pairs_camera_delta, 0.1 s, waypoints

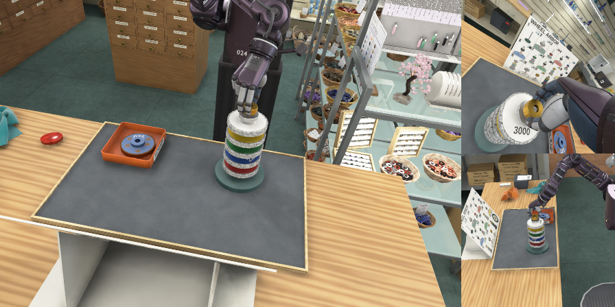R 45 -112 772, -9 74 66, -51 54 -67, 29, tips 12 18 104, 20 59 105, 6 59 105, -8 34 49, -18 33 44. Base. Camera 661, 10 -75 -66

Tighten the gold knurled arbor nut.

position x=+2 y=+0 z=+0 rotation rx=-0.3 ry=+0.4 rz=+0.8 grip=-15 thumb thumb_x=+3 thumb_y=+10 thumb_z=-2 index index_x=-1 index_y=-5 index_z=-1 middle middle_x=+0 middle_y=-5 middle_z=-2 ring ring_x=+0 ring_y=+0 ring_z=+0 little little_x=+0 little_y=+0 little_z=+0 | base forward=+0 left=+0 turn_left=+0.0
